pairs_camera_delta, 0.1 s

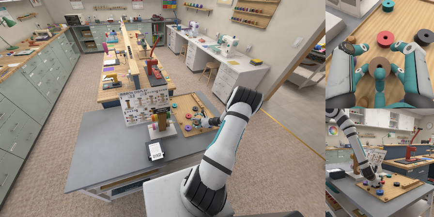R 293 116 1028, -56 8 83, 78 39 49, 57, tips 0 -53 147, 50 -17 147, 21 28 148, 13 -17 94, -34 -11 148. Base. Camera 844, 0 -70 -71

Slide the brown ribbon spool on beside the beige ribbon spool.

position x=+0 y=-1 z=-1 grip=-15 thumb thumb_x=+0 thumb_y=+0 thumb_z=+0 index index_x=+0 index_y=+0 index_z=+0 middle middle_x=-6 middle_y=-4 middle_z=-2 ring ring_x=+0 ring_y=+0 ring_z=+0 little little_x=+6 little_y=+5 little_z=-2 | base forward=+0 left=+0 turn_left=+0.0
